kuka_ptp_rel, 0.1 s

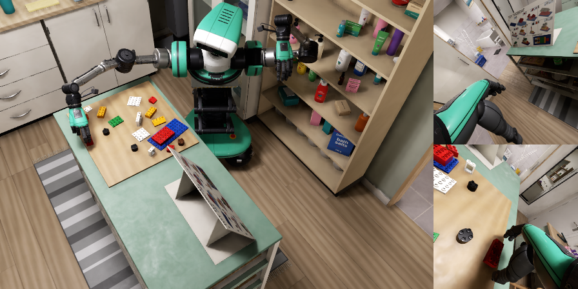R joints -22 117 32 37 143 -72 -62, 578 -633 59, 5 -11 -99, 93 37 1, 78, tips 15 0 124, 24 93 125, 7 94 125, -10 40 66, -21 39 60. L joints 156 61 -70 104 99 -115 44, 425 279 279, 1 0 -100, -100 0 -1, 96, tips 15 12 123, 21 -106 124, 4 -106 125, -13 -107 122, -28 -104 102. Torso joints 74. Base. Camera 1768 -104 1412, -63 5 -78, 6 100 1

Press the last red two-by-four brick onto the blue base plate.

R: PTP_REL {A1 0.69, A2 -1.15, A3 -0.49, A4 2.22, A5 -0.80, A6 1.42, A7 0.44}
R: GRIP(71.0)
R: SET_thumb({thumb_x 0.0, thumb_y -4.8, thumb_z 0.0})
R: SET_index({index_x 1.0, index_y 0.9, index_z 0.0})
R: SET_middle({middle_x 0.8, middle_y 1.9, middle_z 0.0})
R: SET_ring({ring_x 0.1, ring_y -0.2, ring_z 1.4})
